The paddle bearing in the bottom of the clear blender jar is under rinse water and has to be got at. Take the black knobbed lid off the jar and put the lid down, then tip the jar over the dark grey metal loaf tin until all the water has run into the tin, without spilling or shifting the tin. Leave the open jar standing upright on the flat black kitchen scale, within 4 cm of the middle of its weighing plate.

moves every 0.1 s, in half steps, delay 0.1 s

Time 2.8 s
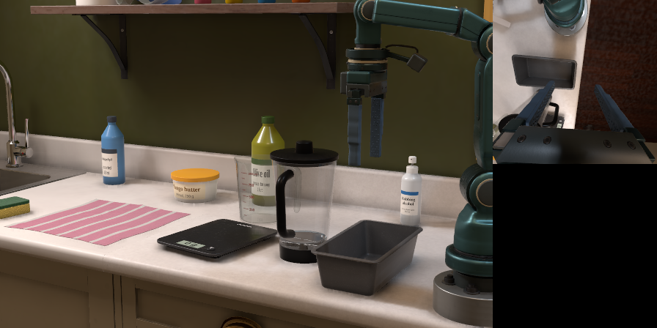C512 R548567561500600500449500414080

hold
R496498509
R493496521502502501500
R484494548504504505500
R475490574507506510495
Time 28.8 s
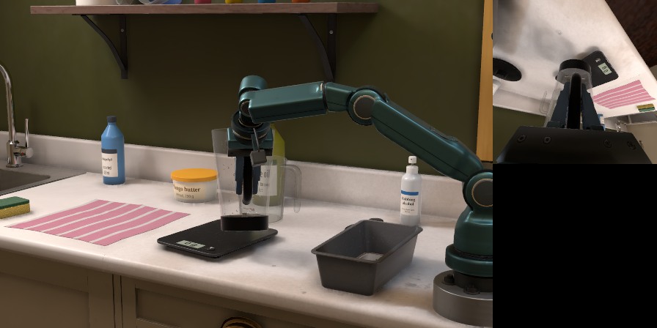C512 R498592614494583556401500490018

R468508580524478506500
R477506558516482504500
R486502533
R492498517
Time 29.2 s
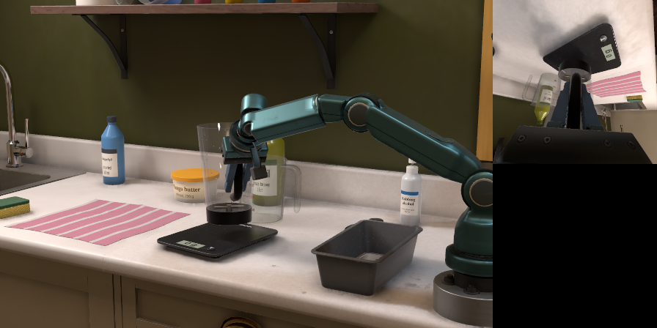C512 R493594629483573566403500476018

R496496507
R499496504502500501500
hold
R500496500504500501500
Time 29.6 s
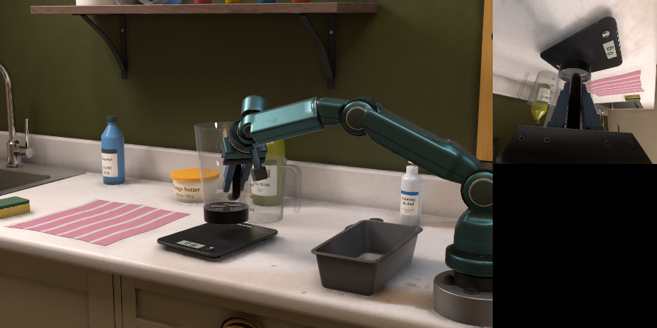C512 R492595631482573566404500474018

hold
hold
hold
hold
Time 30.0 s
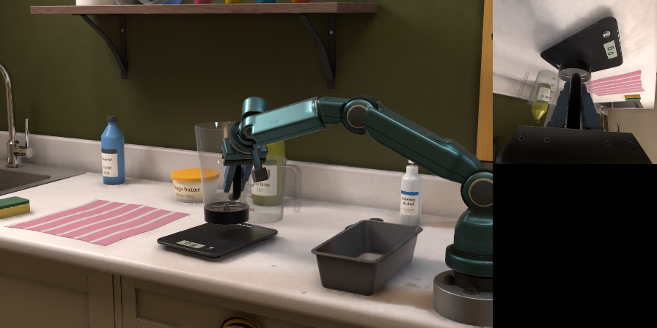C512 R492595631482572567404500474018

hold
R497494503
R497494503504500501500
hold
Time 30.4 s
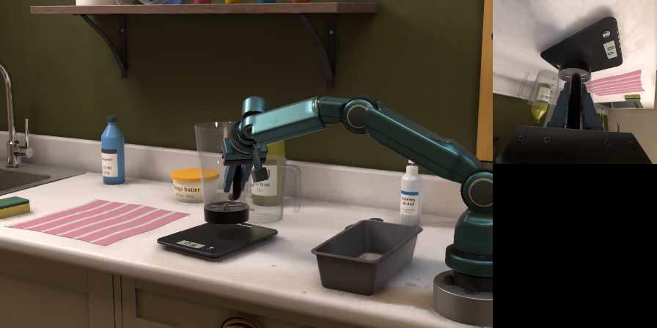C512 R492595631482572567404500474018

hold
hold
R497500503
R495508504
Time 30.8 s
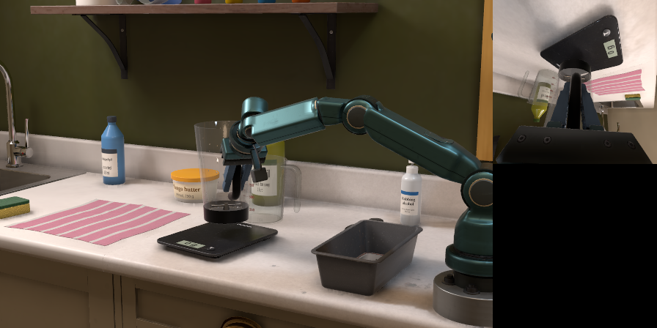C512 R492595631482572567404500474018

R493520506
R493530506
R495534505
R496532501
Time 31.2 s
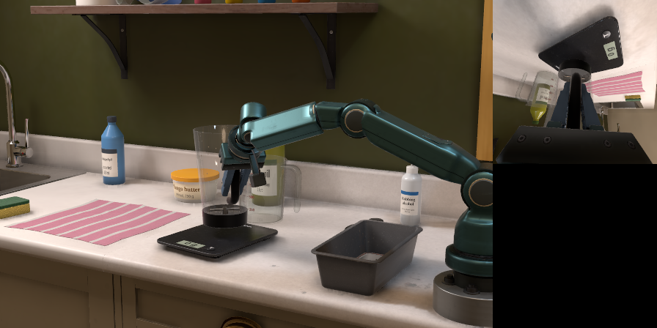C512 R491598632482572567404500474018

R498524501
R498514501
R498504501
hold
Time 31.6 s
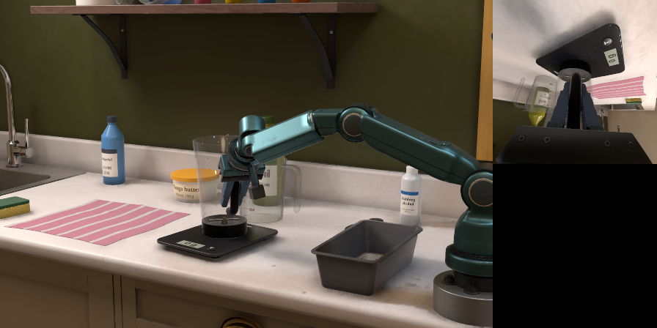C512 R491603632482572567404500474018

hold
R498502501498498501524
hold
hold
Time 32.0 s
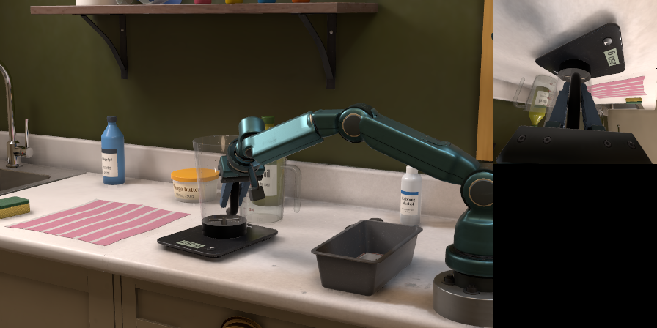C512 R490603632482571568404500474035

hold
R501500498
R504492491
R505480482500500500507
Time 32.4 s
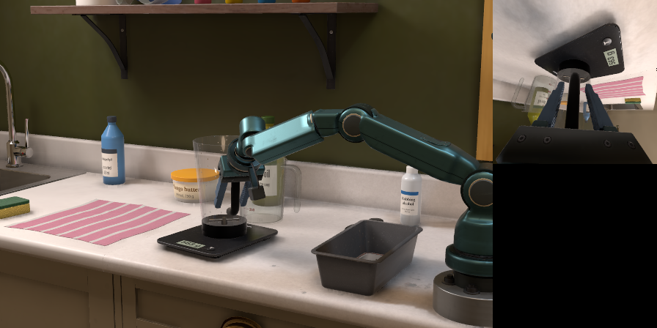C512 R490603632481572567404500473042

R511460464
R516444448499502498511
R520428432
R521422426500500500508
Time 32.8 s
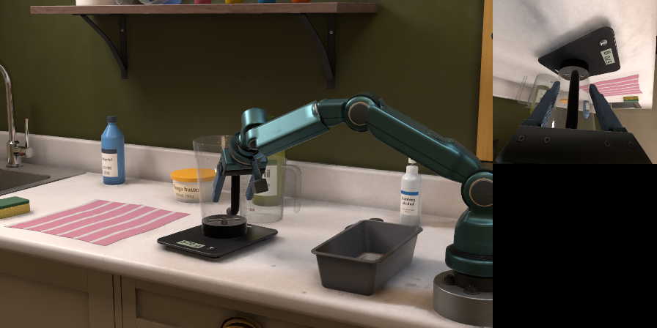C512 R492598627481572567404500473059

R521424428500500500500
R519432436500500500503
R516448452
R512464468
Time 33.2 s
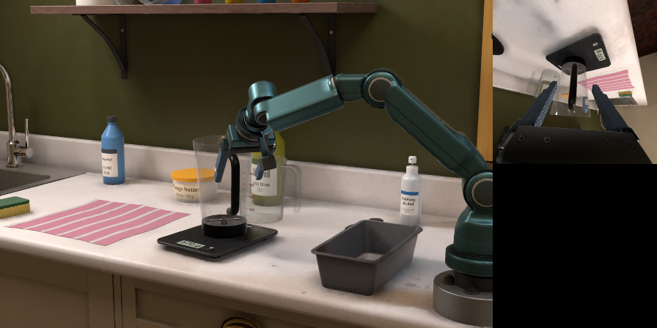C512 R495585615481571567404500473070

R505482482
hold
hold
hold
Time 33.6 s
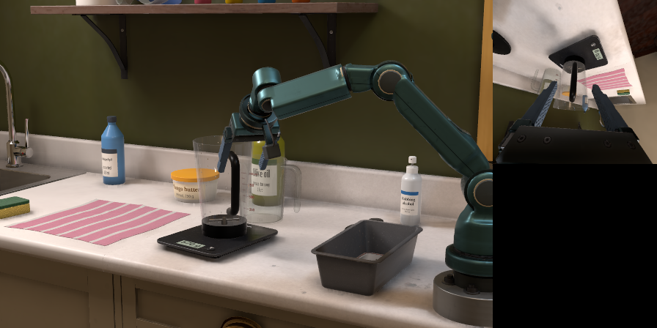C512 R496580610481572567404500473070

hold
hold
hold
hold
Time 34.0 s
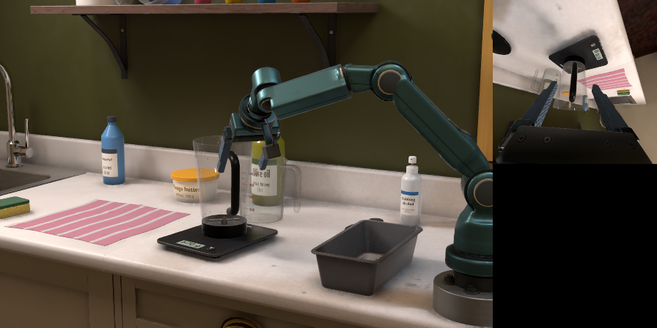C512 R496580610482572567404500473070

hold
hold
hold
R502500499
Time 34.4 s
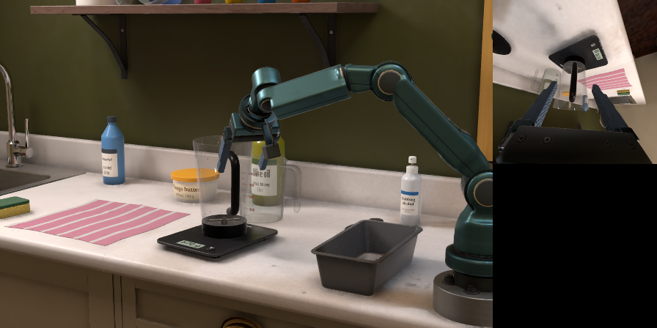C512 R496580610482572567404500473070

hold
hold
hold
hold
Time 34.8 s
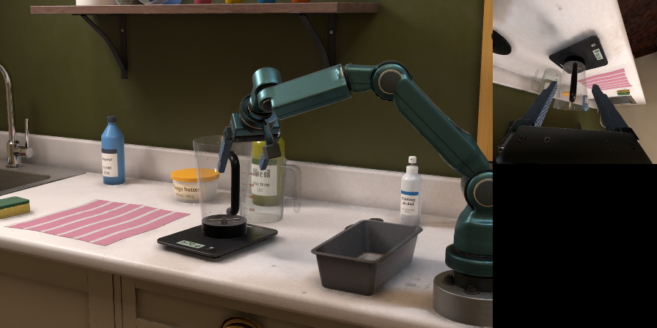C512 R497580610482572567404500473070

hold
hold
hold
hold
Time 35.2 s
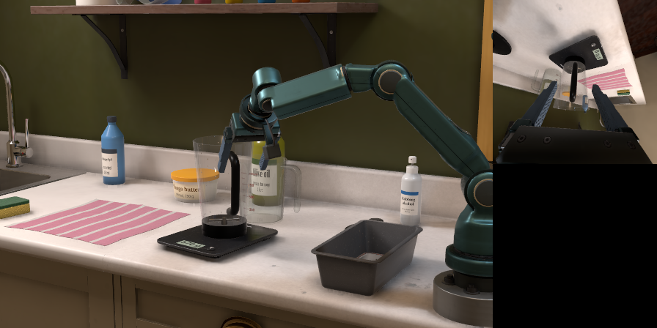C512 R497580610482572567404500473070

hold
hold
hold
hold
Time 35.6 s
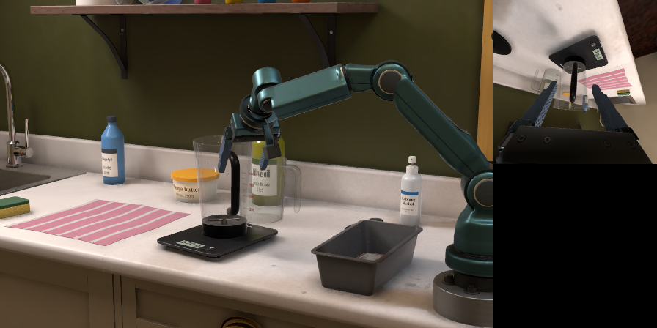C512 R497580610482572567404500473070

done
